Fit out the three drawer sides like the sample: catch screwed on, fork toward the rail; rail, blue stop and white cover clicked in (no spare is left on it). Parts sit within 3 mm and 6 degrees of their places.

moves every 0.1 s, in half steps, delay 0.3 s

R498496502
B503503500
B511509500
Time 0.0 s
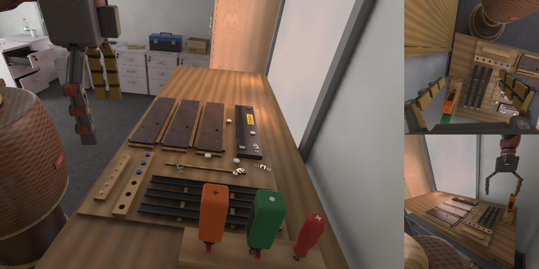C534 R464549328500600500483500599132e382423362

B520515500
B524518500
B519515500
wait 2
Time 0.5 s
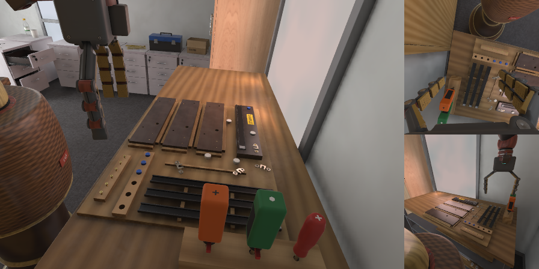C534 R469549334500600500483500599132e388423368

hold
hold
hold
hold
hold
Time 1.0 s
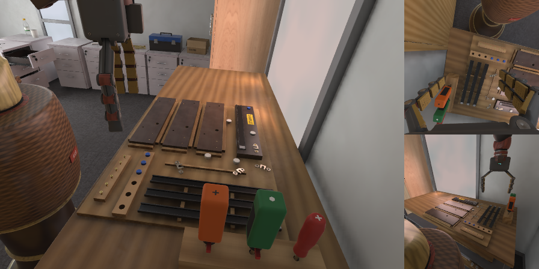C534 R470548335501600500484500599132e389422370

hold
hold
hold
R499500504500502500460
R507514516500508502460
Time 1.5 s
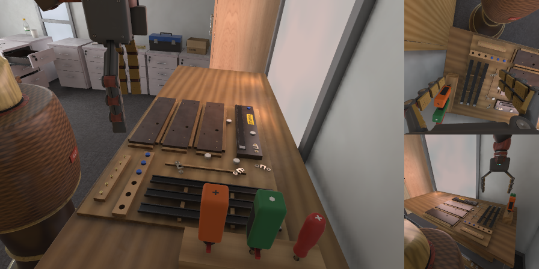C534 R471548336500600500483500599132e389423370

R516532530499518504460
R524554548499532504500
R532568560499544506460
R534576567500554508460
R536578569500558508460
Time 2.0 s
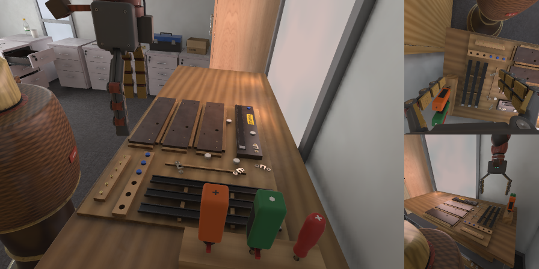C534 R474555341498600500496500600125e395425370

R536578569503562507460
R536576569505564507460
R536578571507564508460
R536580571507564508460
R536582567507562506460
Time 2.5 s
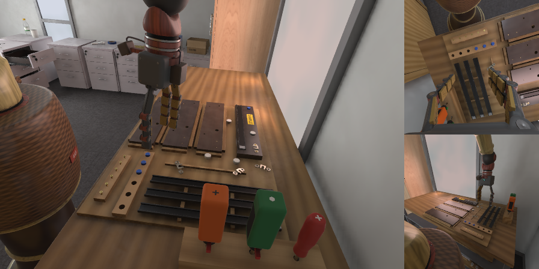C534 R484575358490599503545501590080e415434371

R532586560507560504463
R523592544507554504500
R512592527508548502500
R506578511506534501500
R500558502504522499500
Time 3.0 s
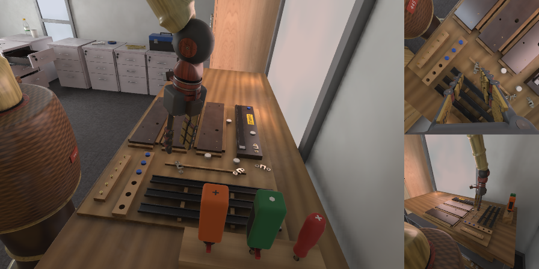C534 R492597373488598514583502556035e433448373

R500528498
R498508500500504498500
hold
hold
hold
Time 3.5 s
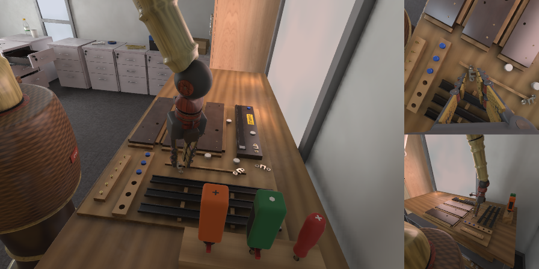C534 R493610375490598519591502540025e439456371

hold
hold
R498496500
hold
R496494499
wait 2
R498496502
hold
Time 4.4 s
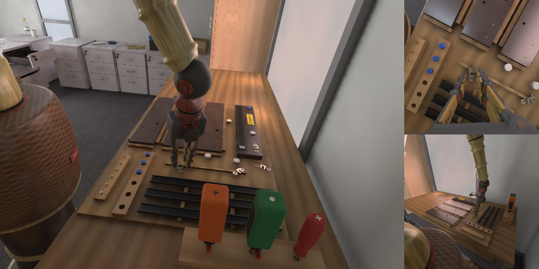C534 R493610375490598519592502540025e439456371

hold
R500504502
R499512504
R499516504
R497514503
R495510503
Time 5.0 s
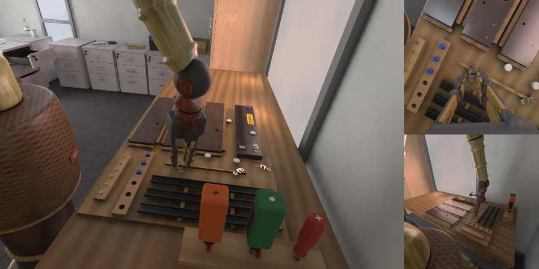C534 R493611375490598519592502540025e440457371

R495508503
hold
hold
R498498500500500500482
hold
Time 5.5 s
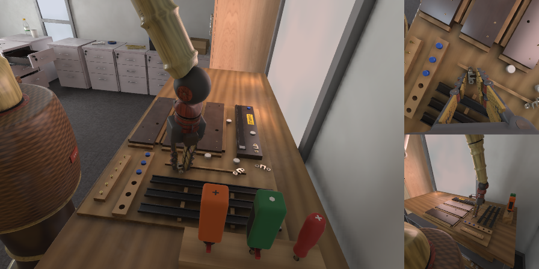C534 R493614376490598519592502540025e441458371

hold
hold
hold
hold
hold
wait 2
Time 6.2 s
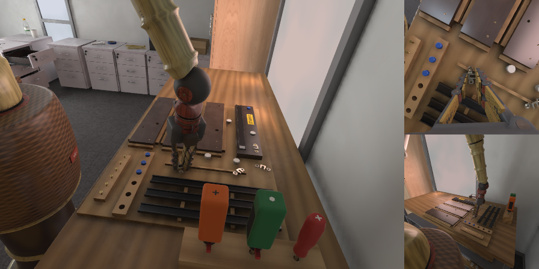C534 R493614376490598519592502540019e441459371

hold
hold
hold
R498478500
R496458501500496500500
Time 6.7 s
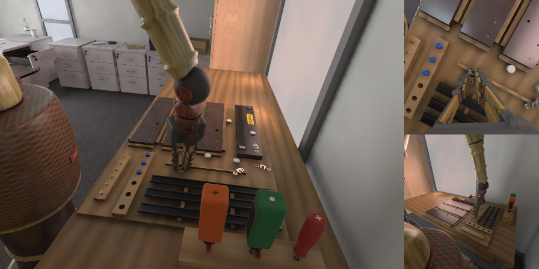C534 R493614376490598519592502540019e441459371

R489444512498474498500
R476446523497450497500
R470460536495432497500
R466476544495424497500
R463490545497420495500
R464494543497420495500
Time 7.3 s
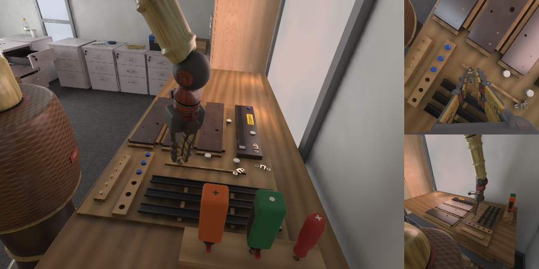C534 R491604378488598515580501559019e435451376

R464496541499422494500
R467496540499422494500
R467496538501422494500
R467498538501422496500
R469498538501422494500
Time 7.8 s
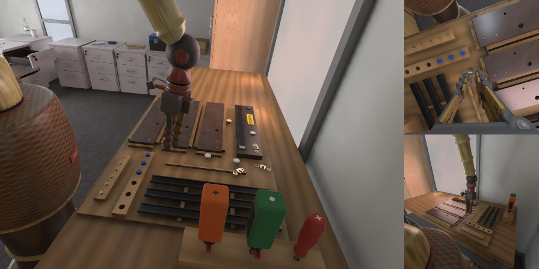C534 R482602389487599502525501597019e430447386

R469498538503422495500
R469496538505422495500
R467496538505422495500
R467498540505422495500
R466500542507422495500
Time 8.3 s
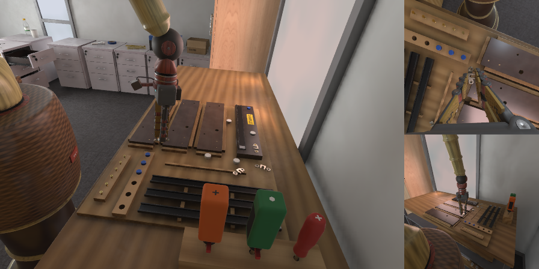C534 R475602400493600496458501591019e424444393

R464504543507422497500
R464510541507422497500
R470520534506430499500
R478528524506442499500
R489522512504464499500
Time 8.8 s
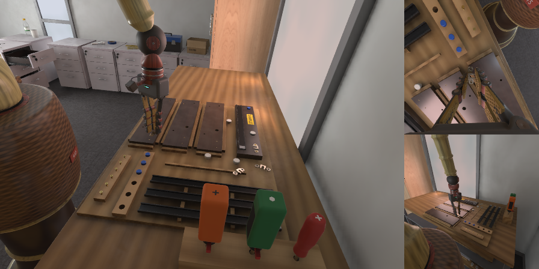C534 R466603410499600497410500544019e418442399

hold
hold
hold
hold
hold
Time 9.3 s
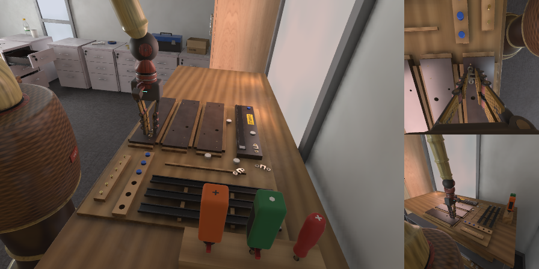C534 R463608415500600500401500511019e419444401

hold
hold
hold
R497498495
hold
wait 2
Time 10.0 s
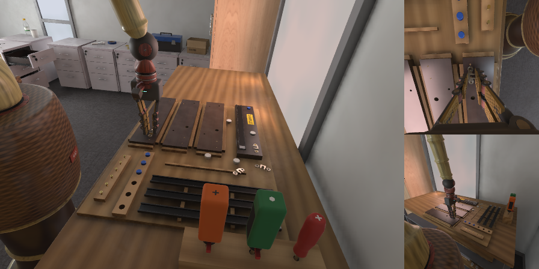C534 R463608415500600500401500511019e419444401

R498500489
R498504483
R498506483
hold
R500502498
R498502500500500500510
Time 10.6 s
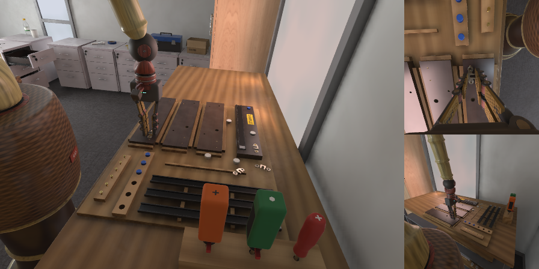C534 R463609413500600500401500511019e420445400

R498502498500500500509
R498498498
hold
hold
hold
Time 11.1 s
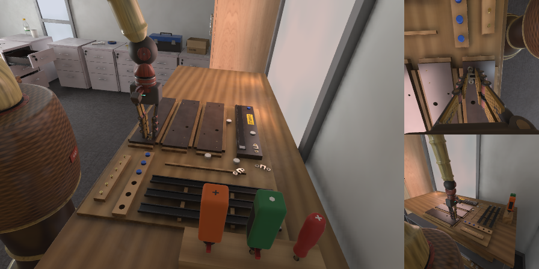C534 R463610413500600500401500511019e421445400

hold
hold
R498484498
R503470497
R521454488500506502500
R542450475497512503500
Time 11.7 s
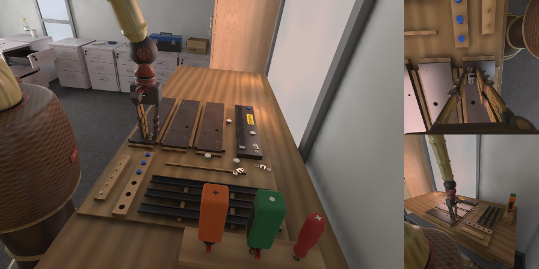C534 R463610413500600500401500511028e420445400

R574462461495518503500
R593482451495522503500
R602494447495526505500
R604496447493528505500
R602496447493528505500
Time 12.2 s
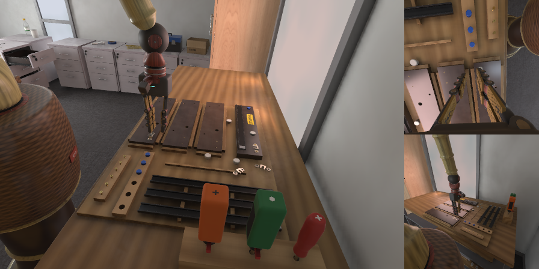C534 R476601406498600498402498522028e422443395

R601496449493528505500
R602496447495528505500
R602496447495528505500
R602498447495530505500
R604498447495528505500
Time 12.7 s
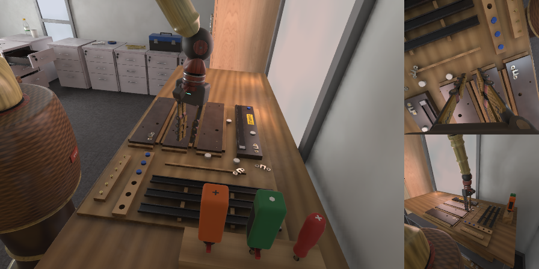C534 R502601393491599495411494545028e438453390

R601498449495526505500
R601500449495526505500
R594512453497524505500
R583526457497520503500
R553540473498514502500
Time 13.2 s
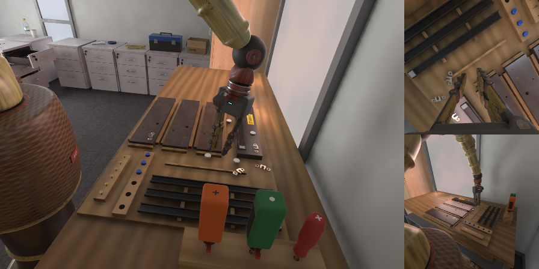C534 R528601380483598494425491565028e454470383

R525542487498508500500
R502528498
hold
hold
hold
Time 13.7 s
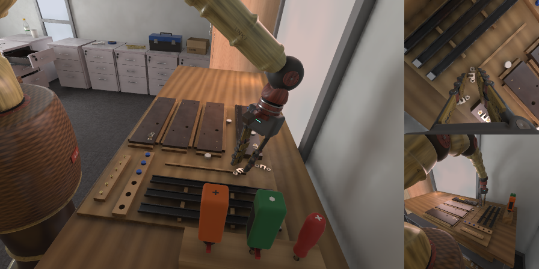C534 R541610374479598495433490574028e464486380

R498498502500502500500
R498502500
R496508499
R494514499
R494514501
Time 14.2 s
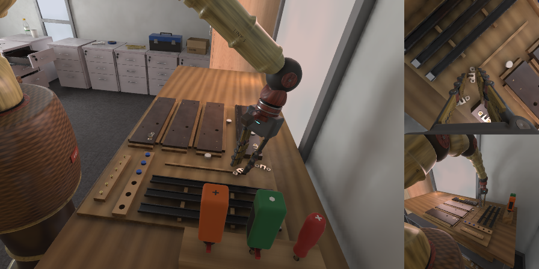C534 R541610374480598495433490574028e464486380

R494512501
R494508501
hold
R496498499
R498496500
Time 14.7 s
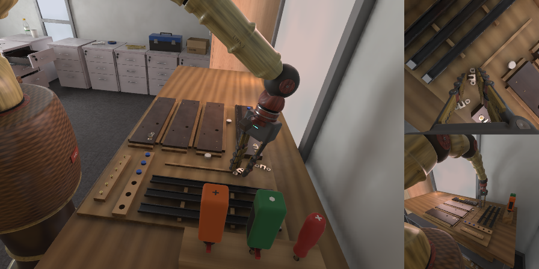C534 R540614374480598495433490574028e464488380

R498498500500500500479
hold
hold
hold
hold
hold
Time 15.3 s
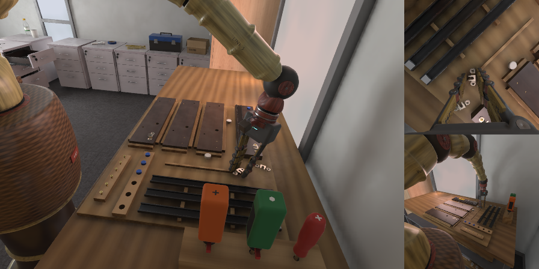C534 R540614373480598495433490574026e465488380

hold
hold
hold
hold
hold
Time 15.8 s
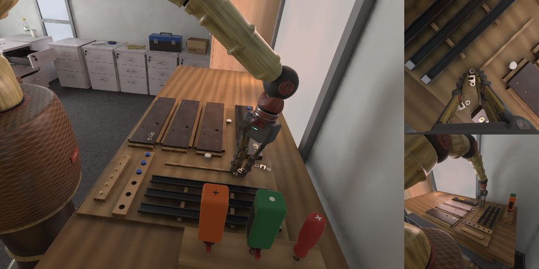C534 R540614373480598495433490574019e464488380

hold
R495494503
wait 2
R495474503
R493454505500502500500
R485436513500522498500
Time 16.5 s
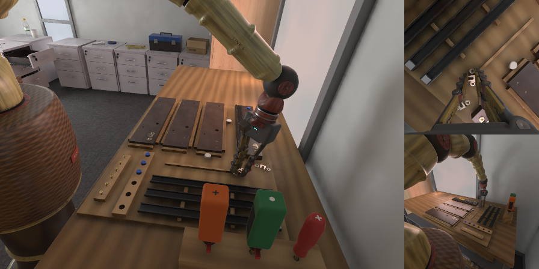C534 R540614373480598495434490574018e464488380

R469442522501544496500
R456458531501564494500
R447474537501572494500
R442488541499574496500
R444494541499574496500
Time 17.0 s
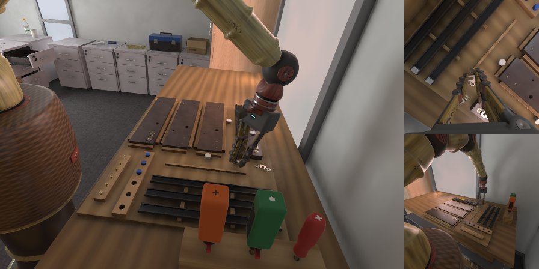C534 R536604377482598499449492586018e458476380

R446496539497576495500
R449496536497576495500
R450494534497576495500
R450496534497576495500
R447496536495576497500
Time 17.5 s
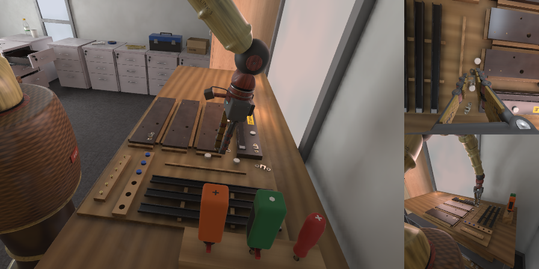C534 R523602387489599507511494599018e448463382

R449498536494574499500
R449498536494574499500
R450496534494576499500
R445496535494576499500
R443500537494576501500
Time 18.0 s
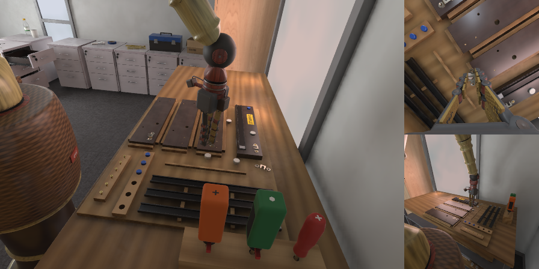C534 R510602395497600507569497573018e439455387

R442506539495574503500
R445514537495572503500
R457528527495562503500
R472534516498546502500
R487524505500526502500
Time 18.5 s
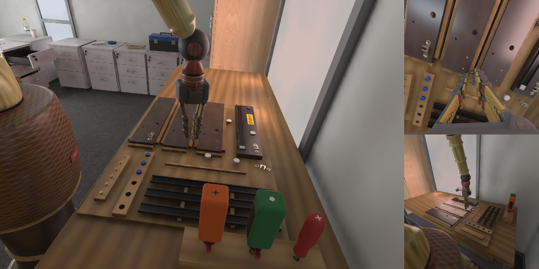C534 R497603405501600502599499517018e433450394

hold
R498498498
hold
hold
hold
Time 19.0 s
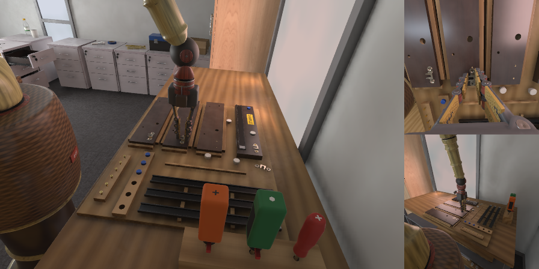C534 R493609408500600500599501489018e434452396

hold
R501496496
hold
hold
hold
R499502506
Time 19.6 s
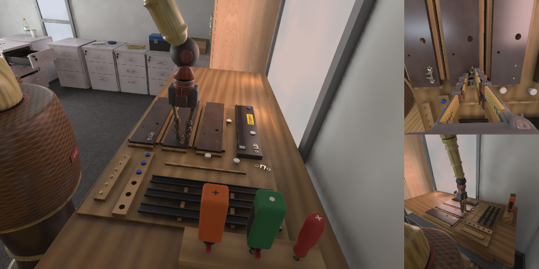C534 R493609408499600500599501489018e434452396

R499504514
R499506512
R499502504
R498502498
R499502496500500498510
R498500498500500500509
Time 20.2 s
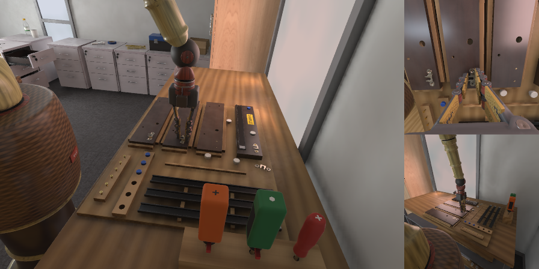C534 R493610410499600500599501489018e435454398

hold
hold
hold
hold
hold
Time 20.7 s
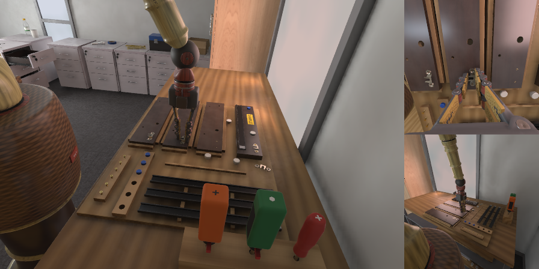C534 R493611410499600500599501489022e435454398

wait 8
R498484498
R503468497500498498500
R519452488500488498500
R539450480500476500500
R568464468500464500500
